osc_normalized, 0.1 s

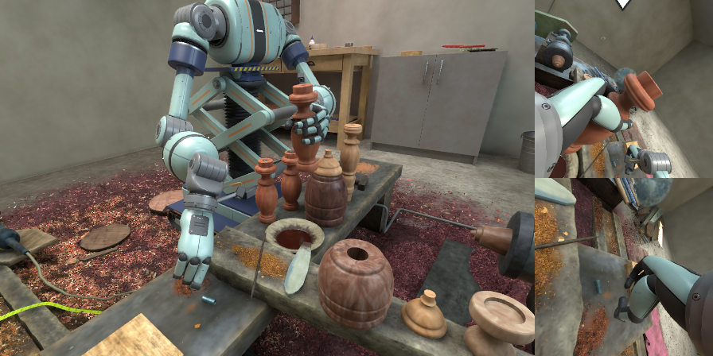R 417 -601 344, -29 -23 -93, 77 -63 -8, 10, tips 17 28 105, 18 63 106, 6 43 73, -10 41 66. L 475 -321 605, -13 -97 -19, -99 13 2, 9, tips 17 -35 125, 21 -61 125, 5 -56 120, -15 -75 123. Camera 796 -819 722, -58 72 -38, 78 62 -3

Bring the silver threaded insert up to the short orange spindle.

[0.012, 0.012, -0.018, -0.021, 0.011, -0.112, 0.76, 0.000, 0.000, 0.000, -0.005, 0.014, 0.006, 0.000, 0.000, 0.000, 0.000, 0.000, 0.000, 0.000, 0.000, 0.000, 0.000, 0.000, 0.000, 0.99, 0.000, 0.000, 0.000, 0.000, 0.000, 0.000, 0.000, 0.000, 0.000, 0.000, 0.000, 0.000]
